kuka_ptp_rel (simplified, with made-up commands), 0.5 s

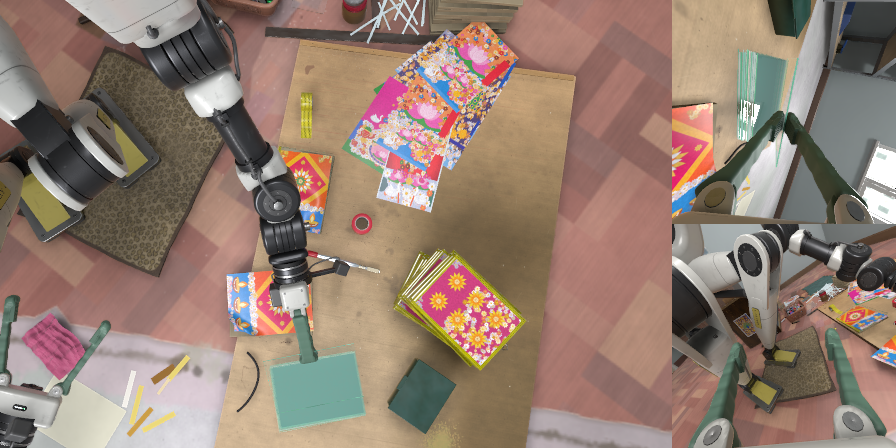R joints 95 31 -110 77 -35 56 -155, 345 -81 305, -61 78 -14, 77 53 -36, 124. L joints 44 7 -11 56 -17 15 -95, 641 179 128, 81 -41 -41, 37 -18 91, 1. Torso joints 20. Camera 583 293 1138, -11 8 -99, 60 80 0

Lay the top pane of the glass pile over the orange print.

R: PTP_REL {A1 -0.01, A2 -0.03, A3 -0.02, A4 -0.08, A5 0.01, A6 0.04, A7 -0.03}
L: PTP_REL {A1 -9.54, A2 2.81, A3 1.08, A4 10.15, A5 -3.70, A6 1.91, A7 -1.01}
L: GRIP(0.1)
